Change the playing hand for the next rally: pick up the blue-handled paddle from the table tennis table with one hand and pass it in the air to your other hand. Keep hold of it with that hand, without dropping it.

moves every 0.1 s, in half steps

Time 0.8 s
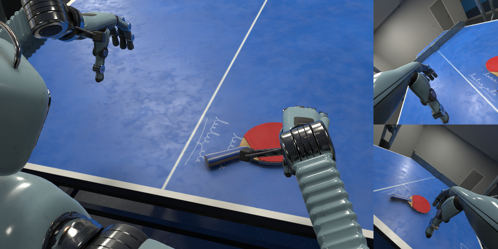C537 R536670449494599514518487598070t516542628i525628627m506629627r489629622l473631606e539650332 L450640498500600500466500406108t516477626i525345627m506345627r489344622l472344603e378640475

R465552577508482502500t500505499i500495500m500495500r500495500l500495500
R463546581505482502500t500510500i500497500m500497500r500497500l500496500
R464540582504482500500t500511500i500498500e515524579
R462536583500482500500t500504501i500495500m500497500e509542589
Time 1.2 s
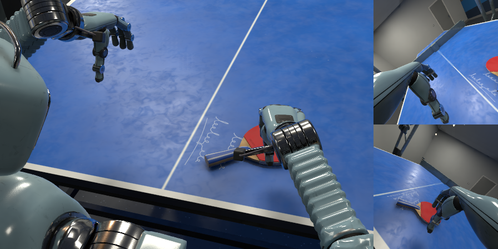C537 R527682469491599514502486599054t516553628i525623627m506624627r489625622l473627606e543654352 L450640498500600500466500406108t516477626i525345627m506345627r489344622l472344603e378640475

R459532585497482499500t500504500i500499500m500499500r500499500
R455530587494482497500t500505500i500496500m500498500
R452528587489482497500t500512500i499493500m500496500
R451528576487482498500t500500499i500501500m500499500
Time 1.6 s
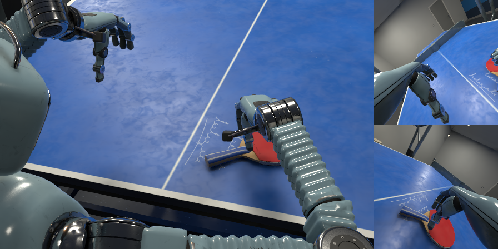C537 R518688485491599506490493599042t516560628i524617627m506620627r489624622l473627606e542660370 L450640498500600500466500406108t516477626i525345627m506345627r489344622l472344603e378640475

R454530556487486498500i500505500m500502500
R464528534492490498500 L499498498
R477522513495494498500
R489514501497496499500
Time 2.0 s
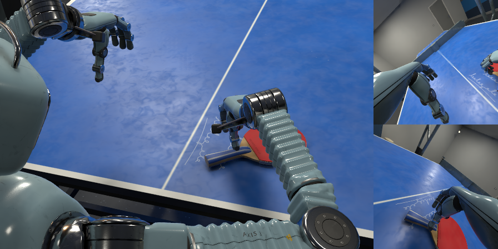C537 R511694491492600498482501598050t516556628i525623627m506623627r489624622l473627606e539663383 L450640498500600500466500406108t516477626i525345627m506345627r489344622l472344603e378640475

R496504500
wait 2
R500498500
hold
R497500499t500501500r500497500l500497500
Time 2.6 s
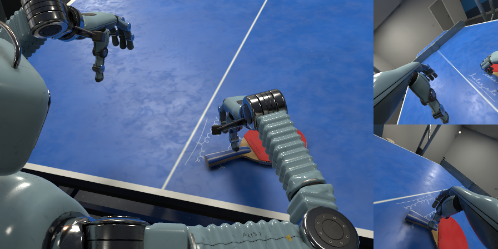C537 R511694491492600498482500598050t516556628i525623627m506623627r489623622l473626606e538663384 L450640498500600500466500406108t516477626i525345627m506345627r489344622l472344603e378640475

R489508497500494500500t500504500i500497500m500499500
R483518494499488503500t500501500i501500500m500499500
R483530494499484503500t500505500i500497500m500498500r500499500l500499500
R485540494499482503500t500499500i500499500m500499500
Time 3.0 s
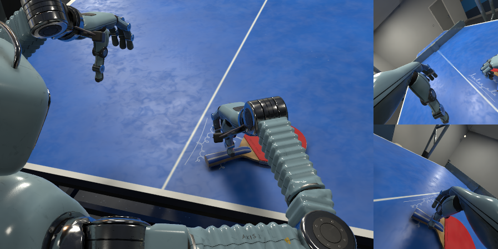C537 R507699490491600497472500596045t516560628i525621627m506622627r489621622l473624606e538665384 L450640498500600500466500406108t516477626i525345627m506345627r489344622l472344603e378640475

R491542496501488502500t500503500i500497500m500499500
R494536497t500502499i500495500m500495500r500496500l500496500
R496526497
R499516498t500499500i500499500m500499500
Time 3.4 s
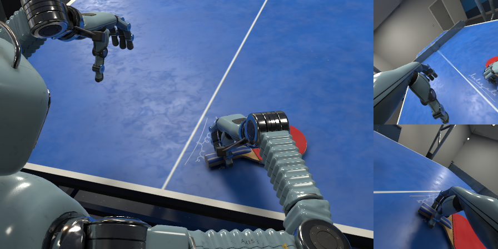C537 R506706490490599497469500595038t516563627i525616627m506617627r489618622l473620606e536669383 L450640498500600500466500406108t516477626i525345627m506345627r489344622l472344603e378640475

Rt500504500i500497500m500499500
Rt499500500i500499500m500499500
R500500500t500504499i500495500m500495500r500495500l500495500
Rt500504499i500495500m500495500
Ri500495500m500495500r500495500l500495500
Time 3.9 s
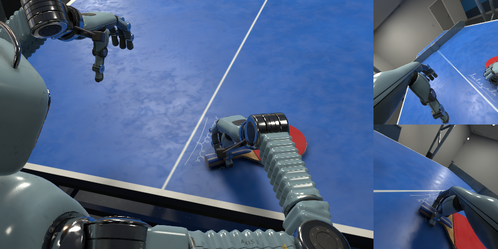C537 R506707490490599497469500595031t516566626i525612627m506614627r489614622l472616606e536669383 L450640498500600500466500406108t516477626i525345627m506345627r489344622l472344603e378640475

Rt500505502i500495500m500495500r500495500l500495500
Rt500500501i500501500m500495500r500495500l500495500
Rt500499499i500501500m500495500r500495500l500495500
Rt500502499i500499500m500501500r500496500l500496500
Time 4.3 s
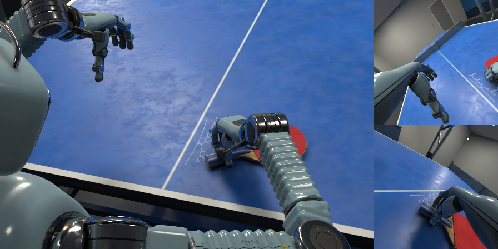C537 R506707490490599497469500595027t516566628i525611628m506609627r489608623l472610606e536669383 L450640498500600500466500406108t516477626i525345627m506345627r489344622l472344603e378640475

Rt501513498i499493499m500499499r500499500
Rt501521496i499488498m500496499r500498499
Rt501524494i498485497m500493498r500496499
Rt501521494r500496499
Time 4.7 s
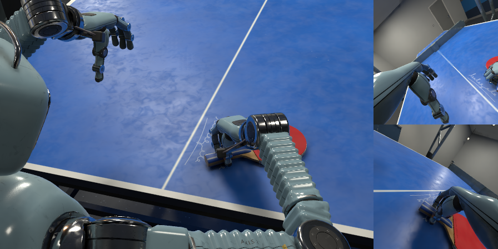C537 R506707490490599497469500595022t516572628i525611628m506610627r489609623l472607606e536669383 L450640498500600500466500406108t516477626i525345627m506345627r489344622l472344603e378640475

Ri498484496m500492498
hold
hold
R500490500498500505500 L505502502497504495500t500493500i500507500m500507500r500507500l500504503
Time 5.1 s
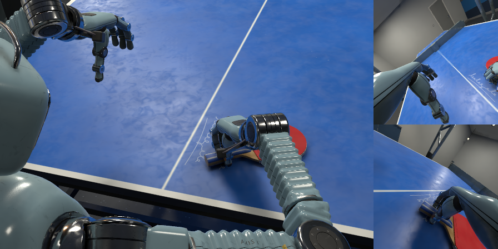C537 R506707490490599497469500595021t516572628i524610627m507609627r489608622l472607606e536669383 L450640498500600500466500406108t516477626i525345627m506345627r489344622l472344603e378640475

R500478500495500512500 L510504506492508491500t500491502i500512500m500512500r500512500l500509503e484504500
R499464503492502518500 L515506510488512486500t500489501i500512500m500512500r500512500l500510502e472502500
R499450503491502526500 L519508510485516481500t500489500i500512500m500512500r500512500l500511500e469508497
R501444502490502531500 L522510511484516477500t500489500i500512500m500512500r500512500l500511499e475520496
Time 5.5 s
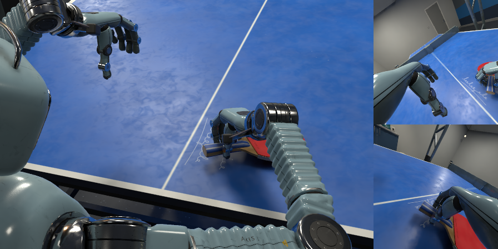C537 R506699490476597492470500595021t516572628i524610627m507609627r489608622l472607606e536667385 L454641500510599491457496410089t516465628i525360627m506359627r489359622l472357607e373641475

R499444503491504533500 L523510512484516477500i500512500m500512500r500512500l500511499
R502446503491504533500 L521510513483516478500t500495498i500512500m500512500r500512500l500511499
R503446505491504533500 L523510512483516478500t500495498i500512500m500512500r500512500l500512500
R505448504489504534500 L525512511485516478500t500493500i500505500m500510500r500505500l500505500
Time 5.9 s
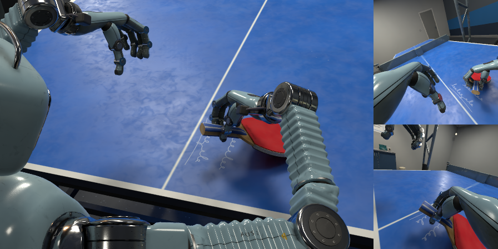C537 R505687490452587486472500596021t516572628i524610627m507609627r489608622l472607606e536665389 L460643502524594476445493417065t516457628i525376627m506376627r489375622l472373606e371648474

R506450503491504533500 L525512511485516478500t500488500i500505500m500505500r500505500l500505500
R508456502491506533500 L522510511483516478500t500488500i500504500m500503500r500504500
R510458501491506533500 L522510511483516478500t500492500i500501500m500501500
R513460502494504533500 L523512512485514478500i500505500m500503500
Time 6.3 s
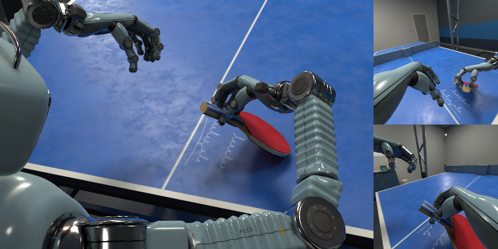C537 R506676491431570483476500597021t516572628i524610627m507609627r489608622l472607606e535664392 L466645504535585460433493426046t516444628i525381627m506381627r489381622l472378606e372655472

R513462502494504533500 L525514511485514478500t500496500i500501500m500501500
R514466501491506533500 L524512510484516479500t500495500i500504500m500502500
R516470500493506532500 L526514509484516479500t500497499i500499500m500499500
R518474499494506533500 L526512509485514478500
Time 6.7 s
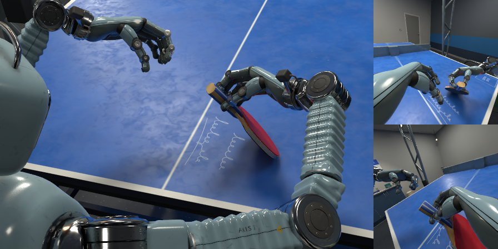C537 R509667491415549482480500598021t516572628i524610627m507609627r489608622l472607606e534665394 L472648506542573446423496436040t516440628i525384627m506383627r489381622l472378606e377661471

R516476496494504533500 L526514509484514479500i500498500
R511468491494502533500 L526514509484516479500t500501500
R502458487494500533500 L527514508485516478500
R485440478495494528500e505496493 L526514506484516479500
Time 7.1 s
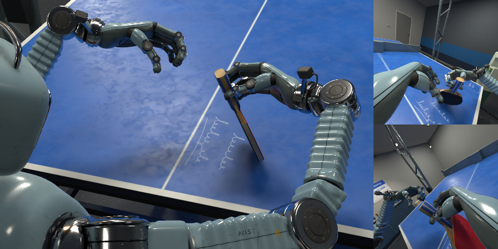C537 R510659490405524482481500598021t516572628i524610627m507609627r489609622l472607606e533667394 L478651507545558432416502447041t516439627i525382627m506382627r489381622l472378606e384665469

R468424472497488523500e508488493 L527514503484516479500
R458418471497484515500 L527512503484514479500
R454422471499482510500 L526514501484514479500
R453430474500484504500 L526516497485514481500
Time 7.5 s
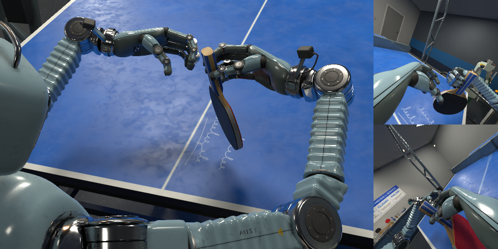C537 R502641483405511471471499596021t516572628i524610627m507609627r489609622l472607606e534664394 L484653507543541420410511457041t516440627i525382627m506382627r489381622l472378606e395663468

R458440478501486502500 L524514493486514483500
R471458484501490502500 L516508491490510487500
R481474490501494502500 L508504491495506491500
hold
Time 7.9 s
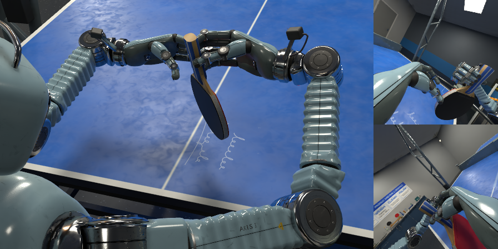C537 R495632479407510464463499593021t516572628i524610627m507609627r489609622l472607606e534662395 L488655506540530413408517464041t516440627i525382627m506382627r489381622l472378606e401660467

R497496499
L498500501498500501500
hold
hold
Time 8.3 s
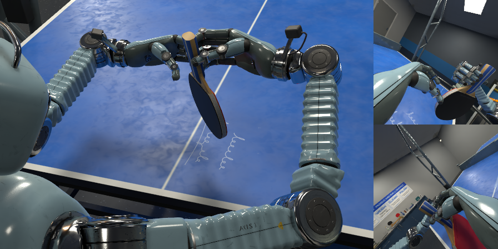C537 R495631479407510463463498593021t516572628i524610627m507609627r489609622l472607606e534662395 L488655506540529413408517464041t516440627i525382627m506382627r489381622l472378606e402660468

hold
Rt503520493i499485497
L502504492t500495499i500505500m500505500r500505500l500505500
L507510480500498500500
L515518462498498501500i500505500m500505500r500505500l500505500
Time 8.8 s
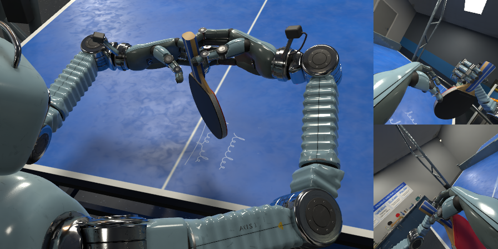C537 R495631479407510463463498593021t516572628i524610627m507609627r489608622l472607606e534662395 L489657503540529413409517463032t517435627i525386627m506386627r489385622l472382606e401664466

R499498498 L521522444497498499500t500496500i500503500m500502500r500502500
L525520438497498499500t499500500i500501500
L524516441t500501500
L521512451t500498500i500501500r500506500l500506500
